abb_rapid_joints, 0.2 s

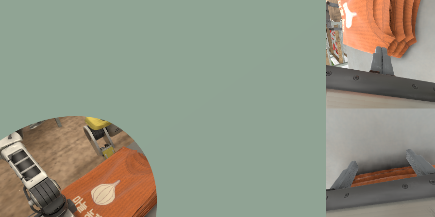R joints 104 63 -120 74 102 -76 -90, 477 -463 57, -1 0 -100, -99 -12 1, 104. L joints 81 19 -82 68 -59 63 -150, 518 -53 131, -12 -74 -67, 10 66 -74, 0. Torso joints 354. Base. Camera 977 -429 750, -64 53 -56, 67 74 -8
T_ROB_R: MoveAbsJ [104.3,63.0,-120.2,73.5,101.5,-75.6,-89.8], vmax, fine, tool0;
T_ROB_R: g_MoveTo 103.6;
T_ROB_L: MoveAbsJ [81.4,19.0,-82.4,67.7,-58.9,63.0,-150.5], vmax, fine, tool0;
T_ROB_L: g_MoveTo 0.0;
Set_torso [354.2];
Set_base [0.0,0.0,0.0];

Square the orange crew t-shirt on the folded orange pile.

T_ROB_R: MoveAbsJ [104.3,63.0,-120.2,74.1,101.4,-75.6,-89.2], vmax, fine, tool0;
T_ROB_L: g_MoveTo 4.9;
